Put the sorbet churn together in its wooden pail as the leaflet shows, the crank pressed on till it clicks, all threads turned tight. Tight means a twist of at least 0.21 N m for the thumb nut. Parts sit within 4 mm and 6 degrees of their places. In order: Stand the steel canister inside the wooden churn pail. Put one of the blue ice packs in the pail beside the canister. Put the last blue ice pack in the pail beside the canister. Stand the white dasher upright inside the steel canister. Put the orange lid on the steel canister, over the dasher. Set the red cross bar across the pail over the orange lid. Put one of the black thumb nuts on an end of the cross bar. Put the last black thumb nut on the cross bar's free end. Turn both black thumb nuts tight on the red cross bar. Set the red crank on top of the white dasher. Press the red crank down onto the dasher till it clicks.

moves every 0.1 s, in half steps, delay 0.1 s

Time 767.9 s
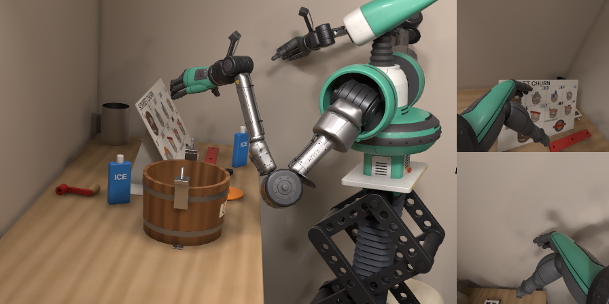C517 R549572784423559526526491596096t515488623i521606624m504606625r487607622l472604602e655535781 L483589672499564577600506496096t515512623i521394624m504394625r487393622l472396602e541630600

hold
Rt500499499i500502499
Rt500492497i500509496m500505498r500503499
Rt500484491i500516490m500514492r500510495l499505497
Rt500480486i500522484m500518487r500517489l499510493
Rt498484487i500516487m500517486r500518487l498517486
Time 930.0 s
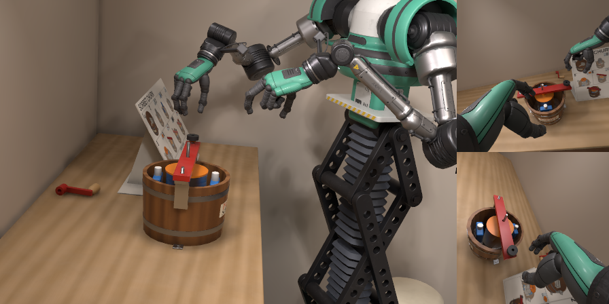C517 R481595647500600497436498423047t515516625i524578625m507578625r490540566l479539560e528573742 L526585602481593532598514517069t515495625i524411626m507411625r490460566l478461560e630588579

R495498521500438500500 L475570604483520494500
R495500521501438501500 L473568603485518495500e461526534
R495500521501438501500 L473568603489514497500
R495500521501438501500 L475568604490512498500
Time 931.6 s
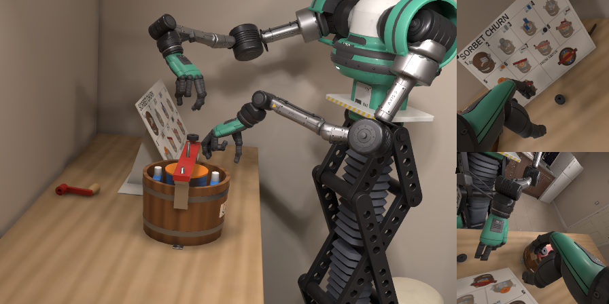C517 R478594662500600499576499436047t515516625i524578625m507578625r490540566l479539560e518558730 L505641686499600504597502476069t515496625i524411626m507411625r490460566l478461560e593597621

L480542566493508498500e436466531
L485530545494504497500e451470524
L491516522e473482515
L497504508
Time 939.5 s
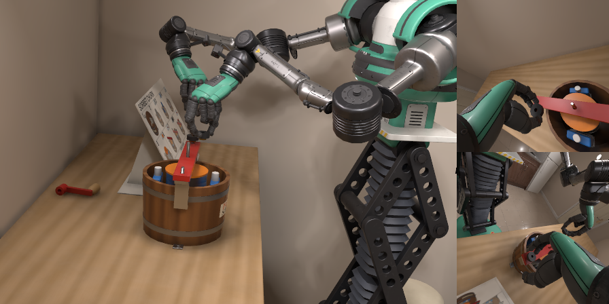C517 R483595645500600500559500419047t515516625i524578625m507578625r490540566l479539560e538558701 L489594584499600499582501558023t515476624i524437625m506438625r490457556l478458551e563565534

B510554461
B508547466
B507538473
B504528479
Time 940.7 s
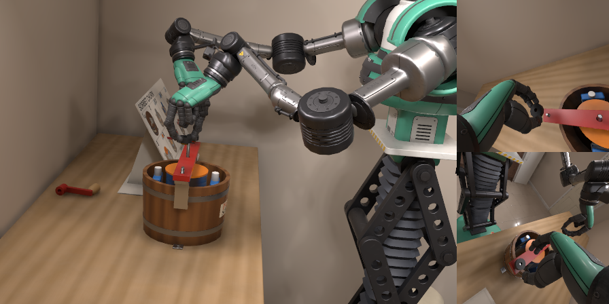C517 R483595634500600500546500411047t515516625i524578625m507578625r490540566l479539560e546558681 L480594573499600499590501545023t515476624i524437625m506438625r490457556l478458551e546565512

R503530497 L501526499
R504538499 L503536500
R504532499500502500500 L500534500
R503520497 L500532497
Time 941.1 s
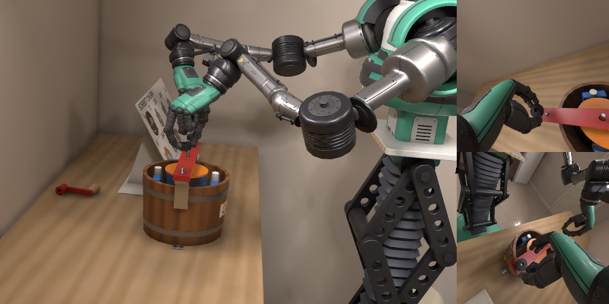C517 R484599634500600500546500411051t514514625i524580625m507581625r490540566l479539560e547560680 L481599572499600499590501545023t515476624i524437625m506438625r490457556l478458551e547566511

L500526497
L501516499
R500498500
hold
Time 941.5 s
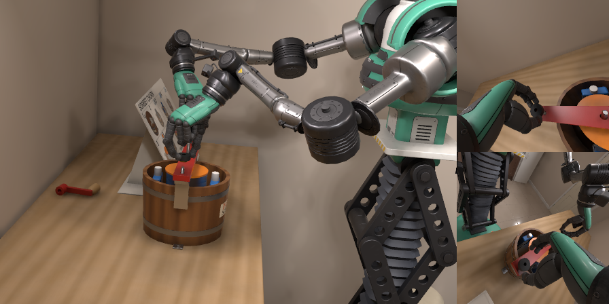C517 R484602633500600500545500411052t514514625i524580625m507581625r490540566l479539560e547561680 L481604572499600499590501545023t515476624i524437625m506438625r490457556l478458551e548568511

hold
hold
L500500500501500499500
hold
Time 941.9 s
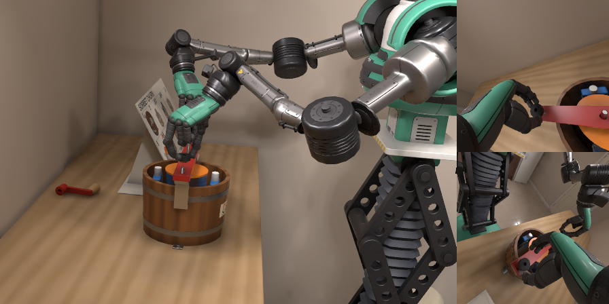C517 R484602633500600500545500411052t514514625i524580625m507581625r490540566l479539560e547561680 L481604572499600499590501545023t515476624i524437625m506438625r490457556l478458551e548568511

hold
hold
hold
L500502500500500503500
L503504500
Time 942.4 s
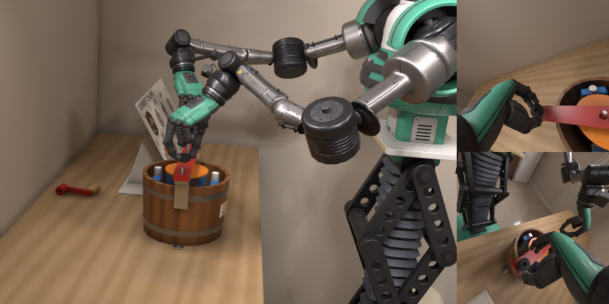C517 R484602633500600500545500411052t514514625i524580625m507581625r490540566l479539560e547561680 L481604572500600500590500545023t515476624i524437625m506438625r490457556l478458551e548568511

L503508500
L503508500
L501506501501500501500
L501506501
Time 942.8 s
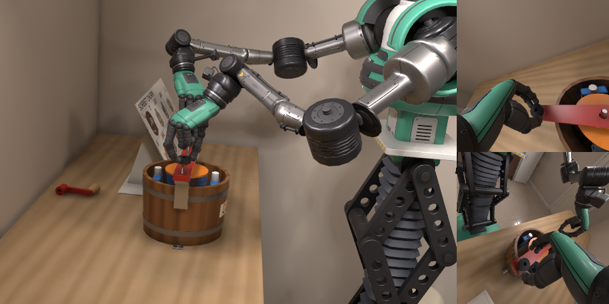C517 R484602633500600500545500411052t514514625i524580625m507581625r490540566l479539560e547561680 L481606572498600500590501545023t515476624i524437625m506438625r490457556l478458551e549569511

L500508500
L500510500
L500510500
L500510500
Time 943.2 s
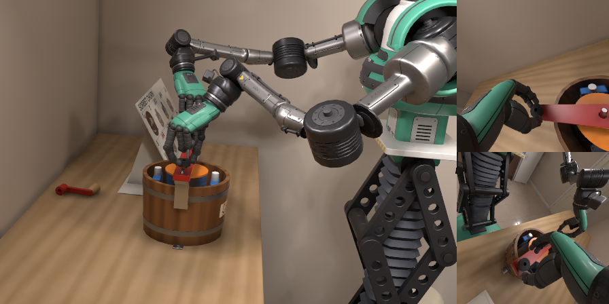C517 R484602633500600500545500411052t514514625i524580625m507581625r490540566l479539560e547561680 L481608572498600500590502545023t515476624i524437625m506438625r490457556l478458551e549570511

L501514499
L500494500
L501488501
hold
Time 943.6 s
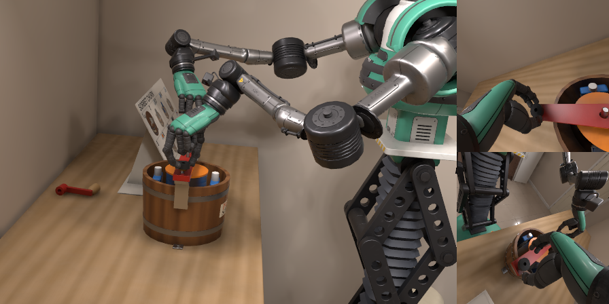C517 R484602633500600500545500411052t514514625i524580625m507581625r490540566l479539560e547561680 L481608572498600500590502545023t516476624i524437625m506438625r490457556l478458551e550570511

hold
hold
Lt501485496i497511497m500506498
L501498501
L501494501
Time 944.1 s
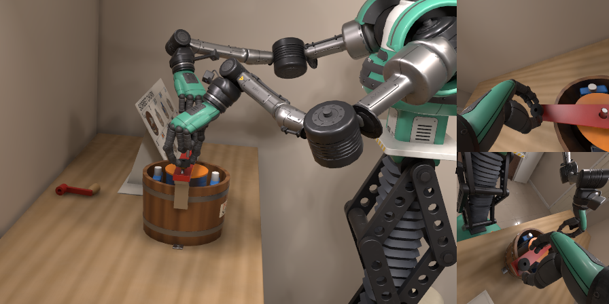C517 R484602633500600500545500411052t514514625i524580625m507581625r490540566l479539560e547561680 L481608572498600500590502545023t516476624i524437626m506438625r490457556l478458551e549570511

L503492500
hold
hold
hold
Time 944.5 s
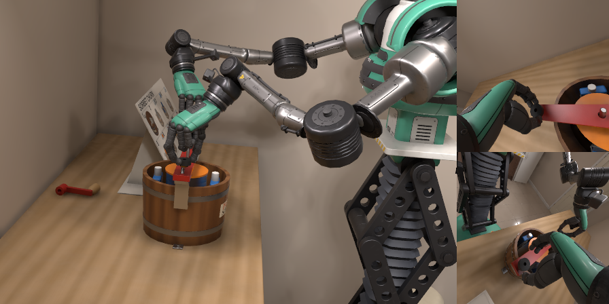C517 R484602633500600500545500411052t514514625i524580625m507581625r490540566l479539560e547561680 L481607572498600500590502544023t515476624i523437626m507438625r490457556l478458551e549570511

hold
hold
hold
L500498500
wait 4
L500500500
Lt500484497i499510497
L499500499
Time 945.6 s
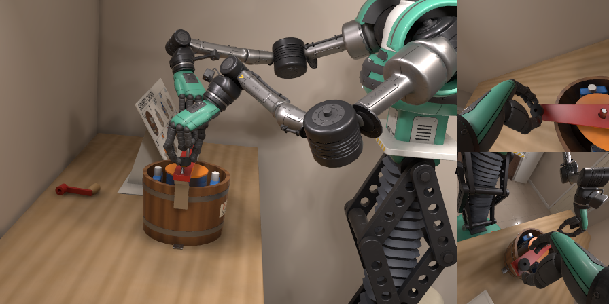C517 R484602633500600500545500411052t514514625i524580625m507581625r490540566l479539560e547561680 L481607572498600500590502545023t515476624i523437626m507438625r490457556l478458551e549570511

L499500499501500501500
L500504500
L500508500
L500510500t503484496i499509497
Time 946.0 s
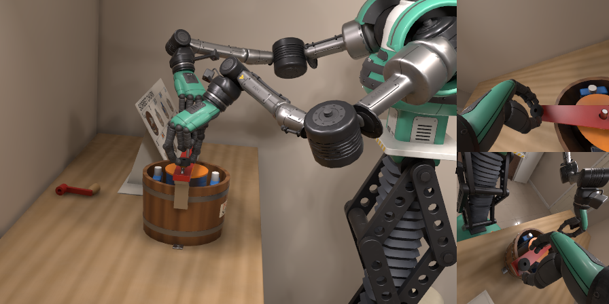C517 R484602633500600500545500411052t514514625i524580625m507581625r490540566l479539560e547561680 L481607572497600501590502545023t513476625i523438626m507438625r490457556l478458551e550570510

L500512500
L500510500
L500510500
L501510501
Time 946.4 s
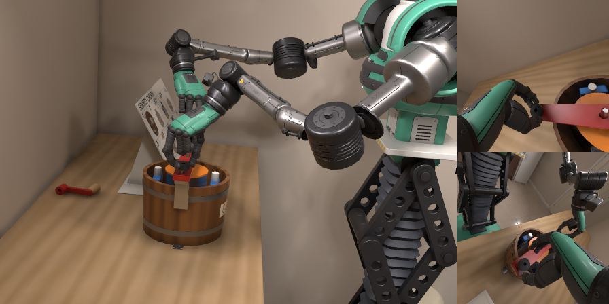C517 R484602633500600500545500411052t514514625i524580625m507581625r490540566l479539560e547561680 L480610572497600501590502545023t514476625i524438626m507438625r490457556l478458551e550571511

L501512501
L500498500
hold
L500500500
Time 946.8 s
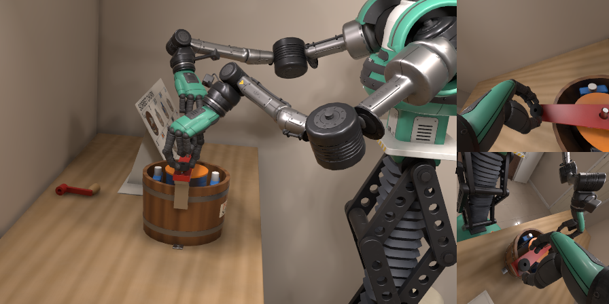C517 R484602633500600500545500411052t514514625i524580625m507581625r490540566l479539560e547561680 L480610572497600501589502545023t514476624i524437626m507438625r490457556l478458551e550571511

hold
hold
hold
R500508500t501504500i500495500m500495500 Lt502492499i499505499m500503499
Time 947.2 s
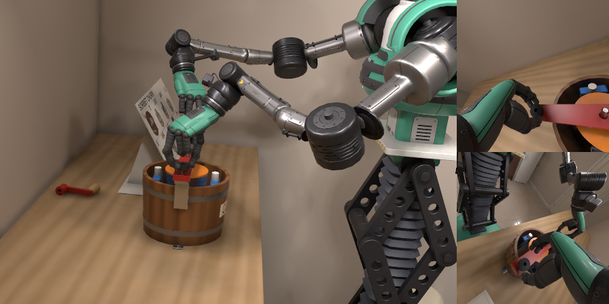C517 R484602633500600500545500411052t514514625i524580625m507581625r490540566l479539560e547561680 L480610572497600501590502545023t514476624i524437626m507438625r490457556l478458551e550571511

R497516500 L501500501t499500500i500501500m500501500
R497526500t500502499i500499500m500499500 L501502501499500499500t500501500i500499500m500499500
R499528499t500507499i499498500m500498500r500500499l500500499 L503504503497500497500t500501500i500498500m500498500
R500524500t500502500i500499500r499500500l501500500 L506506503t500502500i500498500m500498500
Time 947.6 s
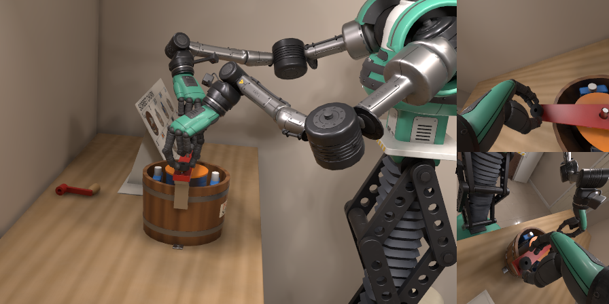C517 R484605633500600500545500411044t515517625i524576625m507577625r490540566l479539560e547561679 L480610572498600501589502545026t514477625i524436626m507437626r490457556l478458551e550571511

R500516500t500507499i500496499m499495499r500500498l500500499 L506504503499500496500t500503500i500498500m500497500
R500508500t500498500i500499500m500499500r500500501l500500501 Lt501504499i499492499m500492499r500500503l500501503
Rm500501500r500500501 L501500501t501501500i499492499m500491499r500501504
Ri500501501r500500501 Lt501499500r500504505l501502506
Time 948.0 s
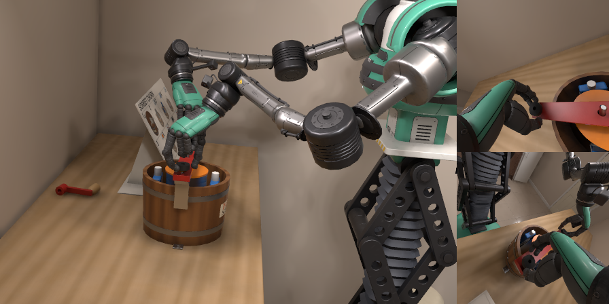C517 R483609633500600500545500411036t515522624i524574625m506574625r490540565l479539559e547563679 L481611573500600500589500545033t514480624i524431626m507432625r490457557l478459551e550571512

L500500500i500499500m500499500r500502505l500501503
R500500500 Lr500500504
Rt500505500i500494500m500495500 L500500500500502500500t500494500i500504500m500505500r500500504l501500504
R500500500500502500500t500510500m500489500 Li500505500r500500503
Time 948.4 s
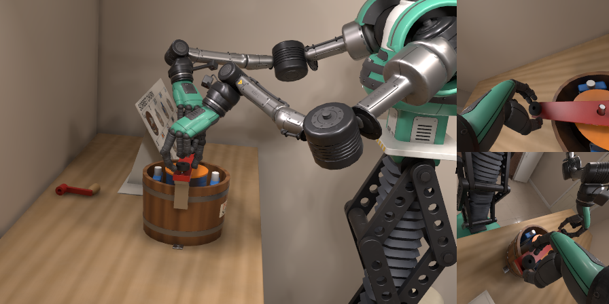C517 R483609633500600500545500411041t515519624i524575626m506575625r490540566l479539560e547563679 L481611573500600500590500545038t515479624i524427625m507426625r490460563l478460556e550571512

R500500500500506500500t500504500i500494499m500493500 L500498500500506500500t500495500i500505500m500504500
R500498500500508500500t500500501i500494500m500495500 L500498500500508500500t500496500i500505500m500504500l500500501
R501498499500514500500t500502500i500498500m500501500l500500499 L501498499500514500500i500504500m500504500
R501498499500524500500t501508498i500497499m500498499r500500498l500500498 L501500499501524501500i500501500m499500500
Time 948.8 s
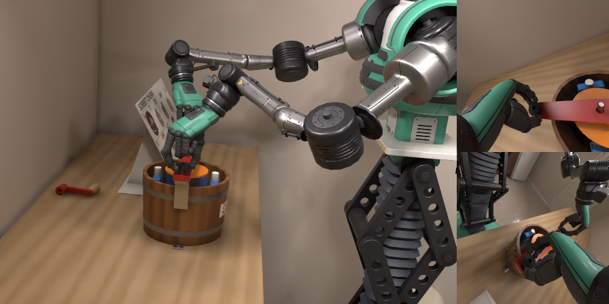C517 R483609633500600500542500409029t515524624i524568625m506567625r490540566l479539560e548563679 L481611573500600499591500541027t515474625i524432625m507431625r490460566l479461560e550571511

R503500500500550500500t502517496i499493498m500493498r500500497l501500497 L501500499501550501500t500491498i499504499m499503499r500500498l500500498
R503500500500582500500t502520495i499491498m499491497r500500497 L501500499500584500500t501484495i499508498m500506498r500500497
R504498499499606501500r500500497l501501497 L501498499500608500500t501482494i499509497m500507497l501500497e529460429
R504498499499616501500i499491498r500500497 L501498499501618501500t501481494i499510497m500508497r500500497
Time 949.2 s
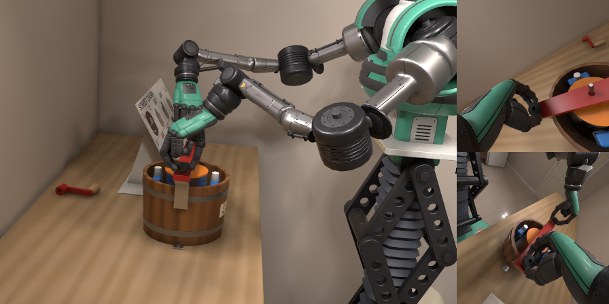C517 R483609634500600501500501400023t513527624i524565625m506563624r490540563l479539557e558569690 L481611573500600499600500499024t516472624i524433625m506433625r490460564l479461558e555566500

R506498497499614501500t505518495m500494498r500500497l500500498 L501498499501616501500r500500497l501500498e511450454
R504498496499606501500r500500497l500500498 L500496500501608501500r500500497l500500498
R504498496499600501500l500500498 L499496499503602500500t500483495r500500497l500500498
R506498494499598501500t506516496i499492498m500494498r500501497l500501498 L499494499503600500500
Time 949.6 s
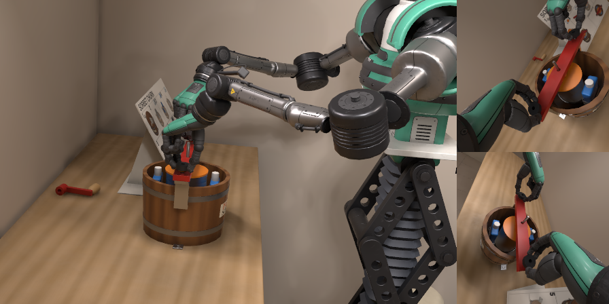C517 R483609634500600501437501422022t512527624i524565625m506564624r490540560l479540554e567572697 L481611572500600498576499435023t516471624i524433625m506433625r490460561l479461556e556560494

R504498493499598501500t507514496i499493498m500495498l500501498 L497494500503600500500r500499497l500499498
R504498493499602501500t507513497 L499496501501604501500
R503498492499608501500t507512497i498494498m500495498r499501499l500501499 L499494501501612501500
R503496492500594500500l500501499e475528441 L499494501503596500500r499499499l500499498
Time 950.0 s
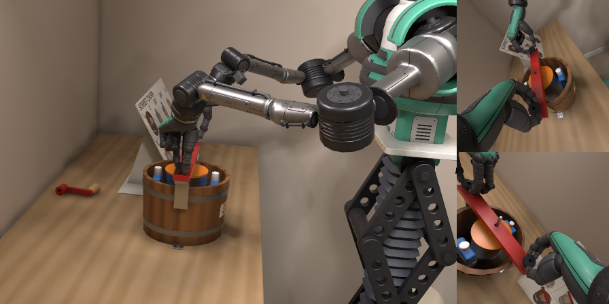C517 R483609634500600500402500480023t512527624i524565625m506564625r490541557l478541552e570577695 L481611572500600499516499401023t516472624i524434625m506433624r491459558l479460553e550559500

R503496492500568500500t506513497i499493498r500501499e474516453 L499494501503568500500
R502496490500546500500t506515496i499491497m500493497r500501499 L500494503500548500500t498482495r499499499
R502496490500540500500t506517495i499490497r500502499 L501494501500542500500
R502496490500538500500 L500494503500540500500
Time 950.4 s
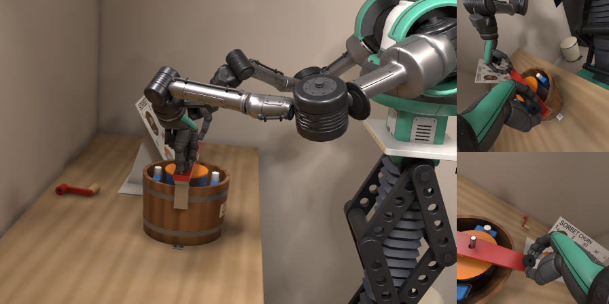C517 R484609634500600500405500532023t513527624i523566625m506564625r490542556l478542551e566581686 L481612572500600500464500407023t517472624i524434625m506433624r490458557l478459551e542558512

R500496492500538500500m500492497 L500494503500538500500t498481494m500507498r500499499
R500496492500528500500 L500494503500528500500
L500494503500514500500
hold
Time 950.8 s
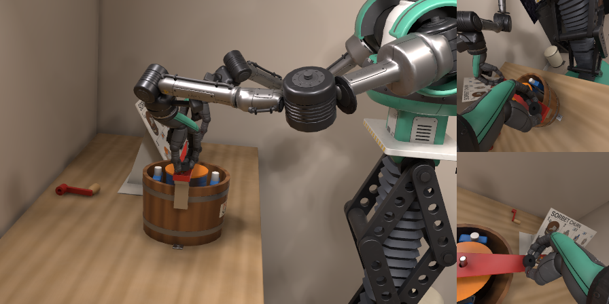C517 R484609634500600500417500555022t513528624i523566625m506564625r490543556l478542551e564583679 L481611572500600501442501419023t516472624i524434625m506433625r490457556l478459551e538556520

hold
R500496492500480500500t505511497i499493498m500495498 L501494501500482500500t498488497i499506499m500505499e506498480
R500496492500456500500t501503500i500498500m500499500 L500494500500458500500t499497500i500501500m500501500
R500496492500422500500t500499500i500501500m500501500 L500496500500424500500t500501500i500499500m500499500
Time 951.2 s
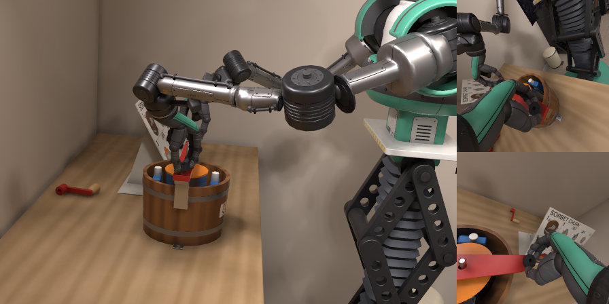C517 R484609634500600501413500548023t513527624i523566625m506564625r490543556l478542551e565582682 L481611572500600501447500415024t515472624i524433625m506433625r490457556l478459551e540557516

R502498493500396500500t500499500i500501500m500502500 L500498500499398499500t501501500i500499500m500499500
R502498496500384500500t500498500i500502500m500502500 L503498497500386497500t501501500i500498500m500497500e562508405
R501498499499386499500t500498500i500502500m500502500 L504498499501384499500t501501500i500497500m500497500
R500498500499390499500t501496500i500504500m500504500r500499502l500499501 L506502500503388500500t501503500i500496500m500496500
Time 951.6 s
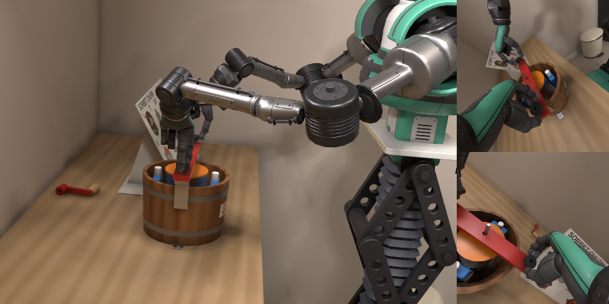C517 R484609633500600501400500490028t513525624i523568625m505568625r490543556l478542551e569578693 L480611572500600499504499400028t515475625i524432625m506432625r490457556l478459551e548559503

R500498503499394501500m501505500r500500504l500500503 L504500502501394501500m500498500e545522466
R498500504499394501500t502498500m501503500r500499504l500499503 L503502503500394500500t500503500r500502503l501502502e540554495
R498502504499392499500r500497504l501498506 L500502500500390500500i499500500m500499500r500502506l500502505e528562518
R496502501500386497500r500497504 L499502499500384500500r500502506l500502505
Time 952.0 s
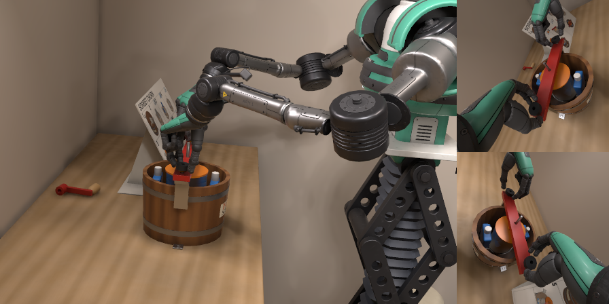C517 R484609633499600501434500425035t514522624i523572625m506573625r490543559l478541554e568571698 L482611573500600500571500430034t516478625i524428625m506429625r490458557l478459551e557563495

R497500500499382499500r500498504l500500503 L499500499500382500500t499500500r500500503
R499500499500380500500r500500502l500500502 L499502501499380499500r500500502l501500502
R499500499500380500500r500500502 L500502500499380499500r500500502l501500502e461534587
R499498499500406500500r500500502 L500500500497404500500r500500502
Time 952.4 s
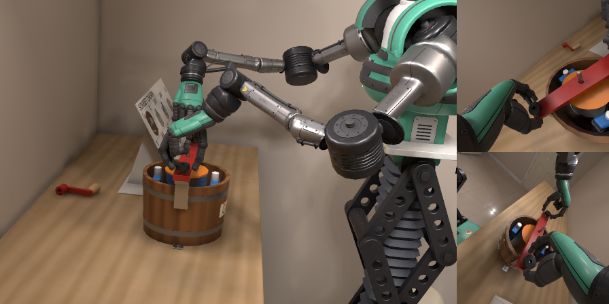C517 R483609633500600500519500402036t515522624i523572625m507572625r490540564l478540559e550564683 L481611573500600501599500513035t515478625i523428625m506428625r490460563l479461557e555574508

R501498499500450500500 L500498500497448500500r500500502l500500502
Rr500501501 Lr500500502
R504498502501498499500 Lr500500502
R501498501
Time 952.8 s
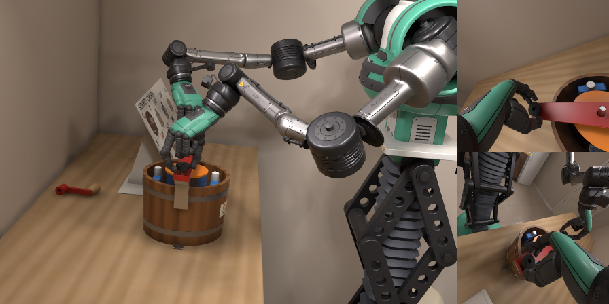C517 R483609633500600499550499413036t515522624i523572625m507572625r490540566l478539559e546561678 L481611573499600501589500545035t515478625i523428625m506428625r490460565l478461559e552576514

L501500499499500499500
hold
hold
hold
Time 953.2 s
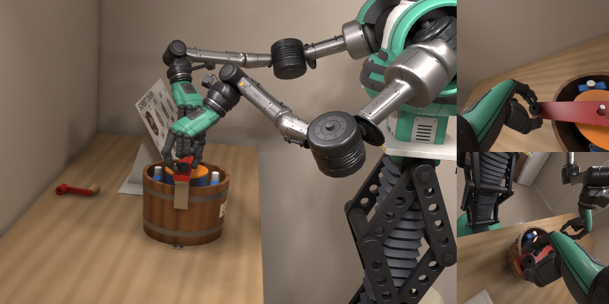C517 R483609633500600499550499413036t515522624i523572625m507572625r490540566l478539559e546561677 L481611573500600500589500545035t515478625i523428625m506428625r490460566l478461559e552576514

R503500503501502501500t500505500i500495500m500495500 L500500500500502500500t500493500i500505500m500505500
R503502506501504501500 L500500500500504500500
R503502506501508501500i500495500m500495500 L501500499500506500500i500505500m500505500
R500500503500510500500t501501500i500499500m500500499 L500500500500510500500t500497499i500501500m500500499
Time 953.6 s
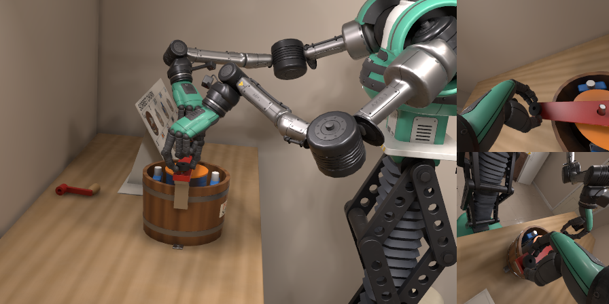C517 R484609634500600500548500412028t514525624i523568626m506568625r490540566l478539559e547562679 L481611573500600500590500543027t515474625i524432626m506432625r490460566l478461559e552575513

R500498500500520500500t501506499i500497499m500498499r500500499l501500499 L500500500500520500500t500491498i500504499m500503499r500500498l501500499e503490480
R500500500500534500500t501511497i499495498m500495498r500500497l501500497 L500500500500534500500t501484495i499507498m500506498r500500497l501500497
R500500500500566500500t501506498i500497499m500497499 L500498500500566500500t501481494i499509497m500508497
R500500500500598500500t501506498i499497499m499496499r500500497 L501498499500598500500r500500497l501500497
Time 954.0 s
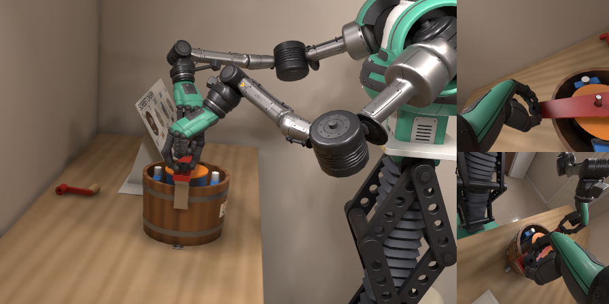C517 R484609634500600501536501407025t515527624i524567625m507568625r490540565l479539558e549563682 L481611573500600500595500531024t515472625i524433625m506433625r490460564l479461558e553574510

R501498501499616501500t501508498i499496499r500500497l500500498 L501498499501616501500t501481494i499510497m500508497r500500497e527456424
R501498501499618501500t501510498i499495499m500495499l500500498 L500498500501618501500t501482495l501499498
R500498500499612501500t501512497i499493498m500494498r500500497l500501498 L500496500501614501500r500500497l500500498e501452460
R500498500499606501500t501514496i499492498m500492497r500500497l501501498 L500496500503608500500
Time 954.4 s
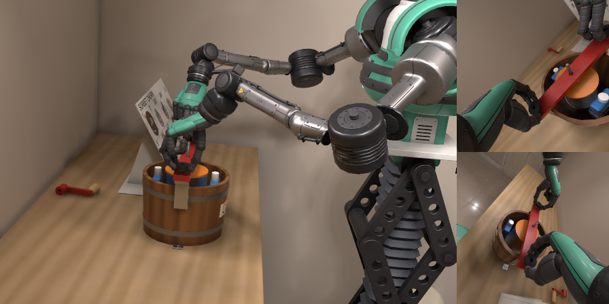C517 R484609634500600501455501411024t515528623i523567625m506567625r490540561l479540555e566570698 L481611572500600499587499451023t515471624i524432625m506433624r490460561l479460555e557564495

R500496500499586501500l500501498 L499496501503586500500r500499497l500500498
R499500501500468500500t501515496i499491498m500491497r500501498l500501498 L501498501500466500500e506510503
R499500501e478490488
Rr500501498l500501498 L501498501t503482495r500499498l500499499
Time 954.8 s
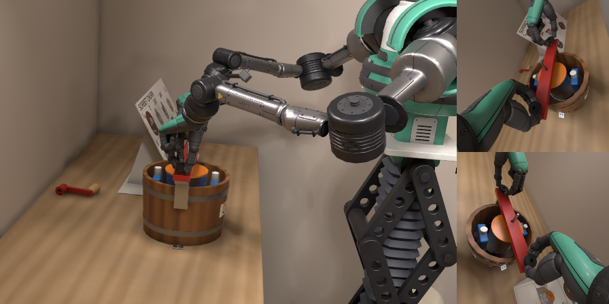C517 R484610634501600502427502431023t515528623i524566625m506567624r490540558l479541552e568571699 L481611572501600498564498423023t514471624i524433625m506433625r490459558l479461553e556563496

hold
hold
R501498501499480499500t499509498i499495499m500496499 L499498501500482500500t502490498i499506499m500505499
R501498501499458499500t500501500i500499500m500499500r500500501l500500501 L500498503503460500500t500499500i500501500m500501500r500500501
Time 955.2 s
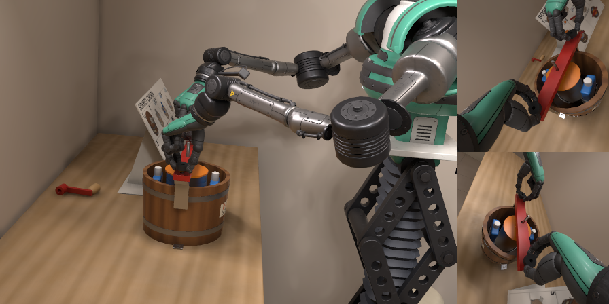C517 R484609634500600501443501418023t517528624i524566625m507566624r491541556l478542551e566571698 L481611572500600499580499440023t514471624i524433625m506433625r490458556l479460551e557564495

R501498501499434499500t500499500i500501500m500501500 L500498503503436500500t500501500i500499500m500499500
R501498501500420500500t500498500i500501500m500501500 L501498501500420500500t500501500i500498500m500498500
R500500500500412500500t500498500i500502500m500502500 L500500500500412500500t501501500i500497500m500498500
R500500500501408499500t500497500i500502500m500502500 L500500503500410500500t501502500i500497500m500497500
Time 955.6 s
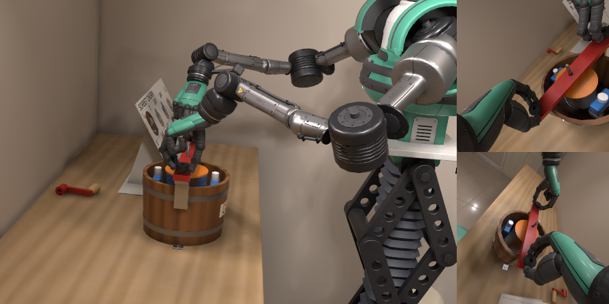C517 R484609634500600500480500402027t517526624i524568626m507568625r491541557l478542552e560569693 L481611572500600500597500475027t513474625i524432625m506432625r491458557l479460552e557568498

R500500500501408499500i500502499m500502499 L499500501499408499500t501506499i500496500m500496500r500501502l500501502e470526567
R500498500500414500500t500499500m500502499 L501500501497414500500t501505499i500498500m500497500l500501505
R499498499500444500500t499499500i500502500r500500502l500500501 L500500500497444500500t501503500m500499500r500501506
Rt499499500r500498503l501498504
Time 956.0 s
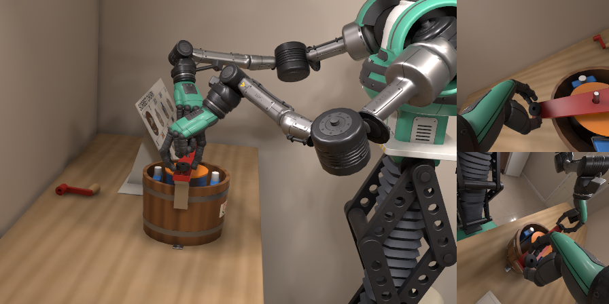C517 R484609634500600500547500412032t517523624i524570625m507571624r491541557l478542552e547562678 L481611573500600500591500541036t514479624i524428625m506427625r491459559l478461555e551574513

Rt499498501m500501501r500499506l500498503 L501498499r500501503l500500502
Rt499498500i500501500l501497504 Lr500500502
Rt499499500l501498503 Lr500500502l500500502
Rr500500502
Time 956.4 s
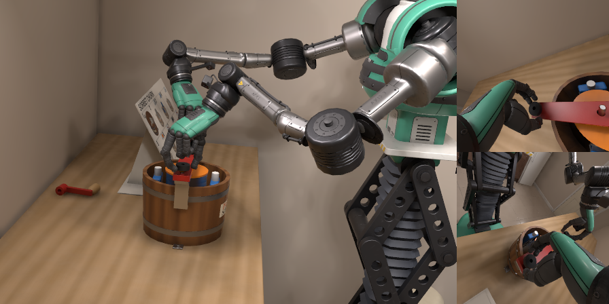C517 R484609634500600501550500414036t516522624i524572625m507572625r491540563l479539556e546561678 L481611573500600500589500545036t515479625i524428625m506428625r491460564l478461557e551574513

Rt500503500i500498500m500497500r499500503l500501503 Lt500496500i499503500m500502500r499500502l501500502
R500500500500502500500t500505500i500496500m500495500l500501502 Lt500494500i499505500m500505500
R501500501500504500500i500496500m500495500 L500500500500504500500t500494500
R501500501500506500500t500504500i500496500m500495500 L500500500500508500500t500495500i500505500m500505500
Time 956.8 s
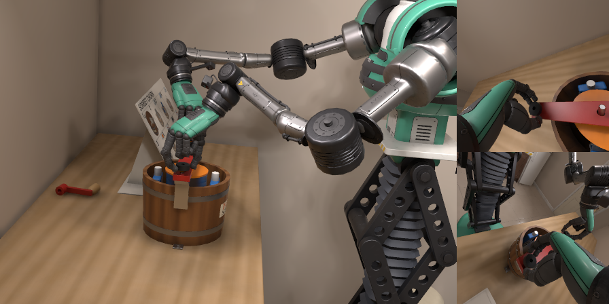C517 R484609634500600501550500413029t515525624i524569625m507569625r490540566l479539559e547561678 L481611573500600500590500544029t515475625i523431625m506431625r490460566l479461560e551574513

R500498500500510500500t500499500i500501500m500499500 L501500499500510500500t501497499i500501500m500500499
R500498500500520500500t500506499i499498500m500497499r500500499l500500499 L501500499500518500500t501491498i500503499m500502499r500499498l500500498
R500500500500534500500t501512497i499496499m499494498r500500497l500500497 L500500500500534500500t501484495i499506498m500506498r500500497
R501500501500566500500t501515496i499493498m499492497 L500498500500568500500t501482495i499508498m500508498l501500497
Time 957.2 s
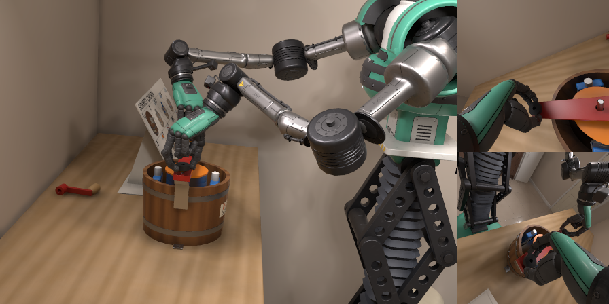C517 R484609634500600501543501410027t515526624i524568625m507568626r490540566l479539559e548562680 L481611573500600500593500537026t516473624i524432625m506432625r490460566l479461559e552574511

R501500501499598501500t501510497i500496498m499494497r500500497l501501497 L500498500500598500500t501482495i499509498r500500497e527464427
R501500501499616501500t501511498i500495499m500492498r500500497l501501498 L500498500501616501500m500507498r500500497l501499497
R501498501499618501500t501513497i499494499m500491497l501501498 L500498500503618500500r500500497
R500498500499612501500t502514496i499493499m500490497r500500497l500500498 L500498500503612500500t500483495r500500497l500500498e504458463
